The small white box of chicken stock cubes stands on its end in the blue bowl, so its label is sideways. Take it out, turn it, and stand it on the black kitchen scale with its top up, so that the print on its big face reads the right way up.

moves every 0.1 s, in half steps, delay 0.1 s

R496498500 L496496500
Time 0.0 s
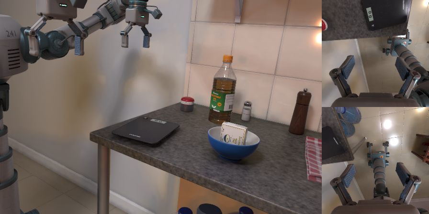C515 R444514403501600500434500425096e373473367 L479514498499600501435500424096e446478568

B504497500
B514488500
B524479501
R497500483 B529474501
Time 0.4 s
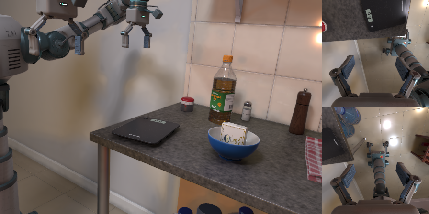C515 R445514400500600499434500424096e373473364 L480514495499600499435499424096e446478565

B526477500
B516486500
L494496510 B508496500
B510501500
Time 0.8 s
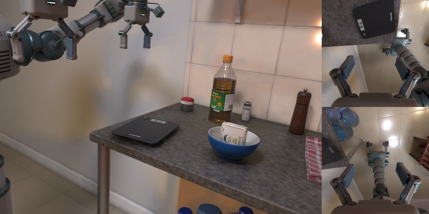C515 R445515382501600501434501425096e374473349 L481513478500600502435501424096e447477551

B520501500
B530498500
B540494501
B549492501
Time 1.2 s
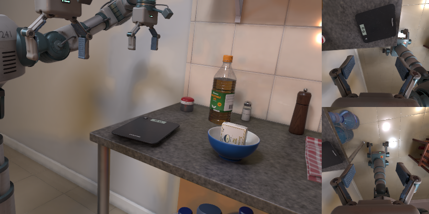C515 R454514381500600499435500424096e382473346 L490514476499600500436499424096e454479546

B556491500
B561491500
B565491501
B567492501
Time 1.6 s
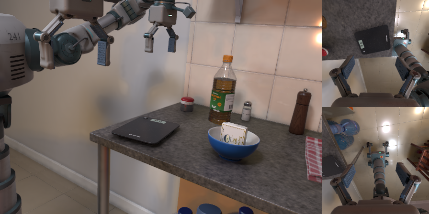C515 R469514360501600500435501424096e397473327 L505513455500600501436500423096e469477528

B568493501
B566493500
B562493500
B556493500
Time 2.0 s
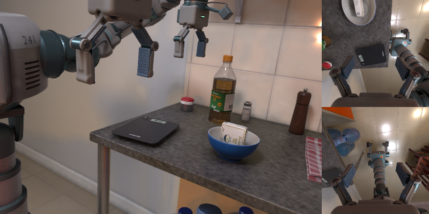C515 R491514339500600500435500424096e417473306 L526514434499600501436500423096e489478507

B550493501
B543494501
B534496500
B524497500
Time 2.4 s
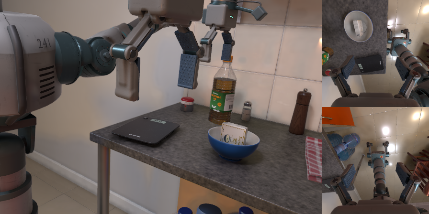C515 R505514324500600500435500424096e432473289 L540514419499600501436500423096e504478490

B513498500
hold
hold
hold
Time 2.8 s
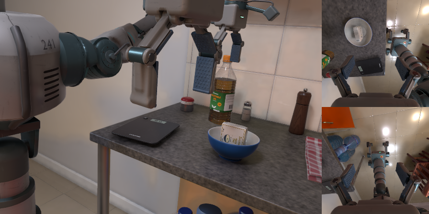C515 R508514320500600500435500424096e437473284 L543514415499600501436500423096e509478485

hold
hold
hold
hold
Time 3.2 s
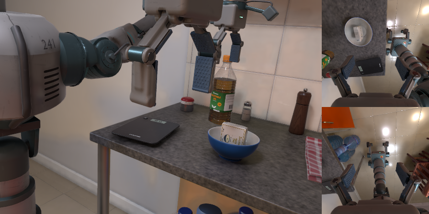C515 R508514320500600500435500424096e437473284 L543514416499600500436500423096e508478485

hold
hold
hold
L509506500506498506464
L522516502511498515500
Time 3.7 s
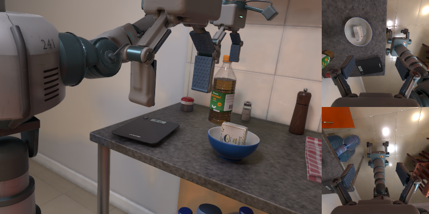C515 R508514320500600500435500424096e437473284 L543514416499600500436500423096e508478485

L538530502516496521500
L550542504518496524500
L557552507519496526500
L559558508519496526500
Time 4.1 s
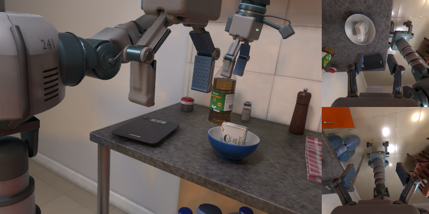C515 R507514320500600500435500424096e437473284 L551521416484598511438499422060e514473476

L558562509521496525500
L555564508520496523500
L550568511518494524500
L544570512518496524500
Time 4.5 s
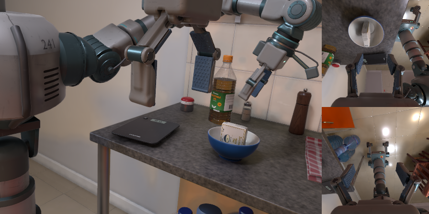C515 R508514320500600500435500424096e437473284 L564534419464590525441499419060e525473460

L535568513520496523500
L525558511520496523500
L512542509515496519500
L504528507510498513500
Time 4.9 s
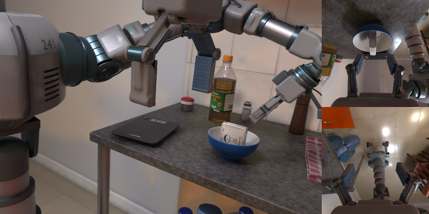C515 R508514320500600500435500424096e437473284 L572549422446576535444499417060e536481444

L500512504506500506500
hold
hold
hold
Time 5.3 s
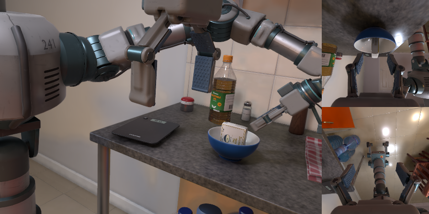C515 R508514320500600500435500424096e437473284 L573554423441571539445500416060e539485439

hold
hold
L494494501
L492492502
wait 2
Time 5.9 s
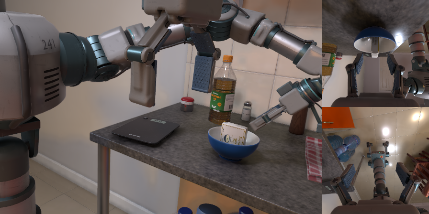C515 R508514320500600500435500424096e437473284 L573553423441571539445500416060e539485439

hold
L487508505
L476520514500498500500
L465532524
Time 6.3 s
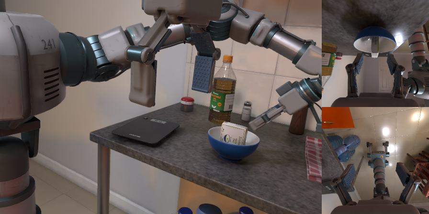C515 R508514320500600500435500424096e437473284 L572554423441571539445500416060e538485440

L460540527501498502500
L461538524
L468532520
L476520514
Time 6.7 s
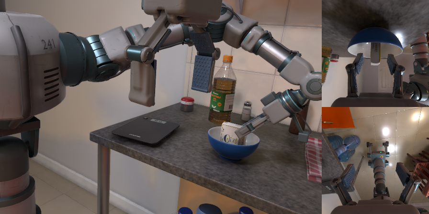C515 R508514320500600500435500424096e437473284 L564562428440570538446500416060e537486448

L483510507
L490504503
hold
hold
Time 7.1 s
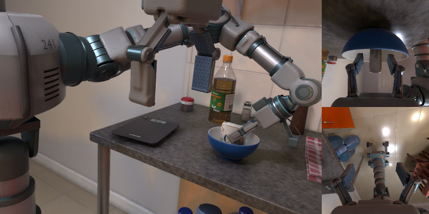C515 R507514320500600500435500424096e437473284 L561566430440570538446500416060e537487451

L497496499500500500461
hold
hold
hold
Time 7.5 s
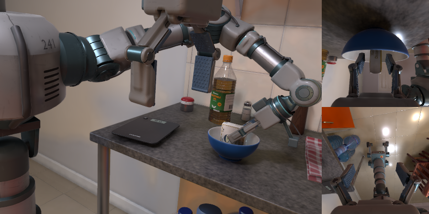C515 R508514320500600500435500424096e437473284 L561566430440570538446500416044e537488451

hold
hold
hold
hold
L496484500
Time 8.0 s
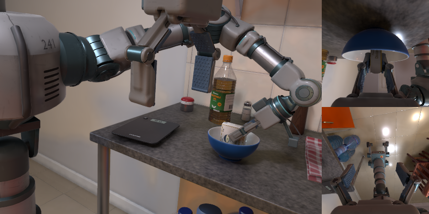C515 R508514320500600500435500424096e437473284 L561566430440570538446500416023e537488451

L496472500
L494460501492504502500
L494452501483510507500
L492448502475516509500e489490518
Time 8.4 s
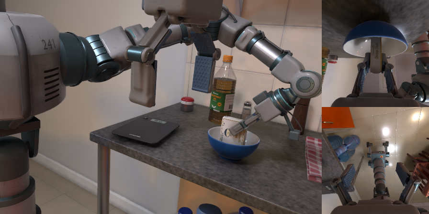C515 R508514320500600500435500424096e437473284 L561561430440571537444496417023e535486453

L489448504472518511500e486484517
L483448507470520512500e483480519
L479450512470520512500e480480522
L470458517469520510500e475476525
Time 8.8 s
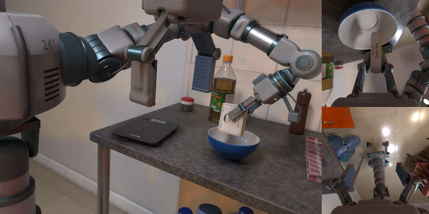C515 R508514320500600500435500424096e437473284 L559550431438573529435474429023e531482459

L462464519469520510500e471478530
L459472521471520509500e470488537
L456480524470520508500e470492540
L453484526470520508500e466494542
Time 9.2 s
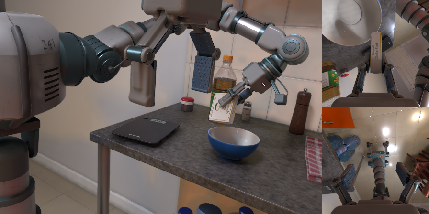C515 R507514320500600500435500424096e437473284 L552544435437575521428454448023e524478467

L453490526470520508500e465494540
L453494526469520506500e464504543
L453496526469520506500e465516547
L453500526469520506500e465520547
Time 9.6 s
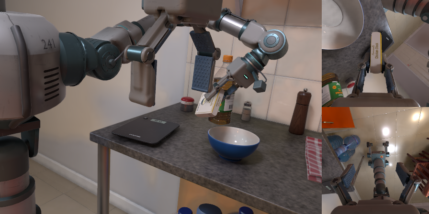C515 R508514320500600500435500424096e437473284 L542543441436576513424441472023e515477478

L453500526470520503500e463512541
L453502526470520503500e461506536
L455504525469520501500e460504531
L454506524469520501500e458502528
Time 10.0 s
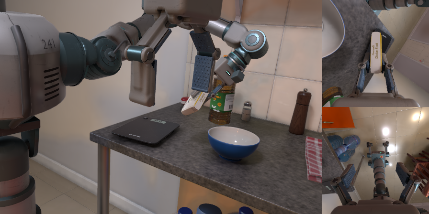C515 R508514320500600500435500424096e437473284 L534544446435576505424435495023e505478488

L454506524470520501500e459500525
L456508524469520499500e458502523
L456508524469522497500e458502523
L455510523469522497500e457504522
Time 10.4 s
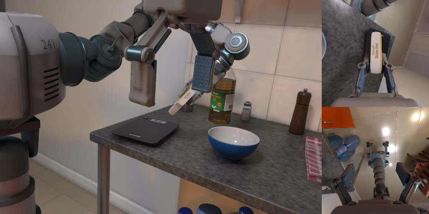C515 R507514320500600500435500424096e437473284 L524546452435576496426438526023e495478494

L455512523469520497500
L456514524469520497500
L458512523469520494500
L457514522469520494500
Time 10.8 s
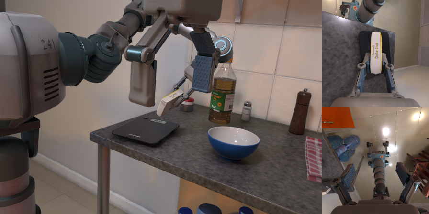C515 R508514320500600500435500424096e437473284 L514550457435575487431449551023e484479499

L457516522469522494500
L460520523470522492500
L461522520470520492500
L461524520470520492500
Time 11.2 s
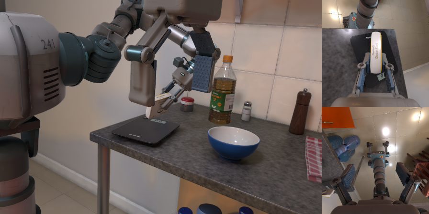C515 R507514320500600500435500424096e437473284 L507554461436574481437464569023e473482503

L462526519470520492500
L469526515469520490500
L477526513471518489500
L483524507476514490500e488518507
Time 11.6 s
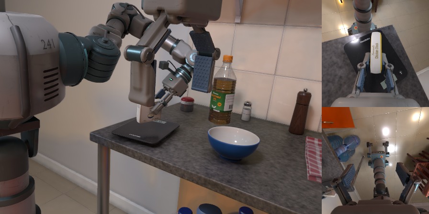C515 R507514320500600500435500424096e437473284 L499561465437572471449489585023e464487506

L489522504483510494500
L493514504491506496500
L497508502
L497504499
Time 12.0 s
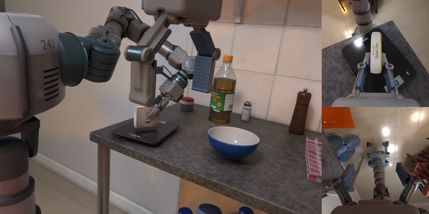C515 R508514320500600500435500424096e437473284 L497565466438571467454501589023e462490507

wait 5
L497496499
hold
hold
L497500499
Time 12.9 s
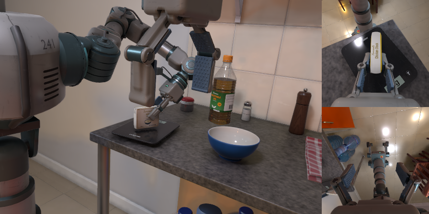C515 R508514320500600500435500424096e437473284 L497566466438572467454501589023e462490508

L497504499
L497506499
L497508499
L497508499
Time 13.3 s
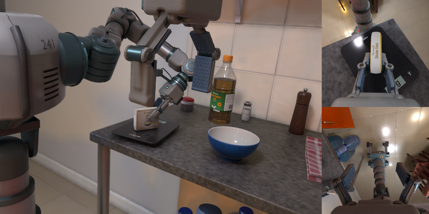C515 R508514320500600500435500424096e437473284 L497567466438571467454501589023e462491508

L497496499
hold
hold
hold
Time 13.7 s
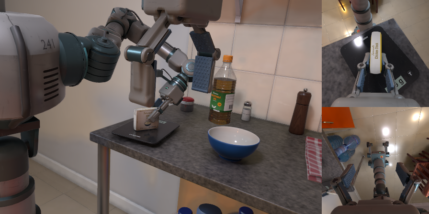C515 R508514320500600500435500424096e437473284 L497568466438571467454501589023e463491508

hold
hold
L498498501500500500521
hold
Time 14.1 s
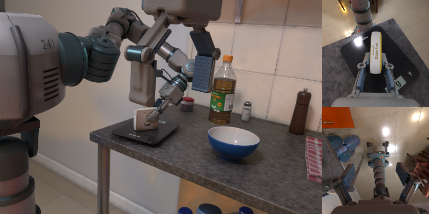C515 R508514320500600500435500424096e437473284 L497568466438572467454501589023e463491508

hold
hold
L497496499500500500526
L504486503
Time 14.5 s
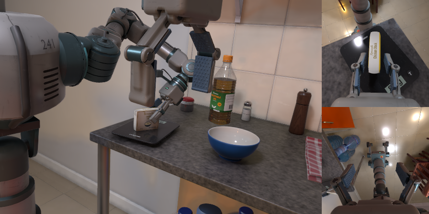C515 R507514320500600500435500424096e437473284 L497568466438571467454501589046e463491508

L514470508502500499540
L526450518502500499528
L538430522
L543418524
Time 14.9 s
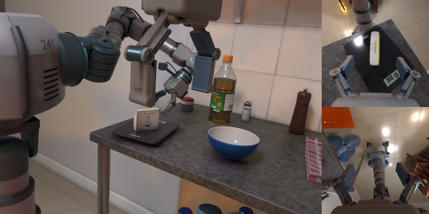C515 R507514320500600500435500424096e437473284 L502560469438572468454500589096e463490507

L543414524
L534426520498502501500
L524442514
L514466508
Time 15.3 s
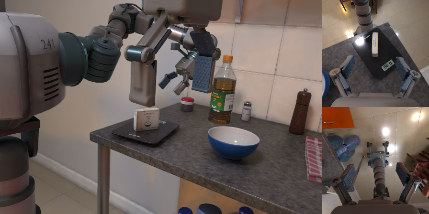C515 R508514320500600500435500424096e437473284 L511545473438572468454500589096e466487506

L504484503
hold
hold
hold
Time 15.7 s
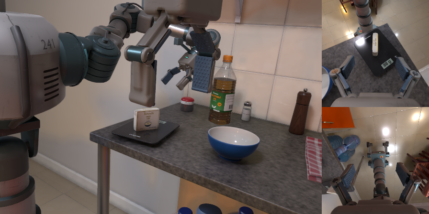C515 R508514320500600500435500424096e437473284 L513541474438571468454500589096e467487506

hold
hold
hold
hold
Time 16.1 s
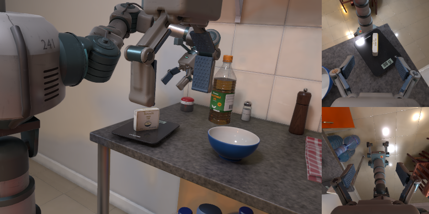C515 R508514320500600500435500424096e437473284 L513541474438571468454500589096e467487506

hold
hold
hold
hold
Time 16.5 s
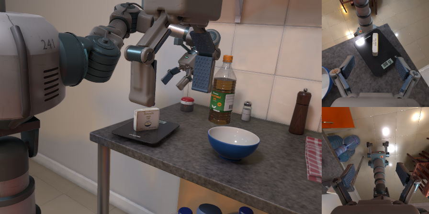C515 R507514320500600500435500424096e437473284 L513541474438571468454500589096e467487506

done
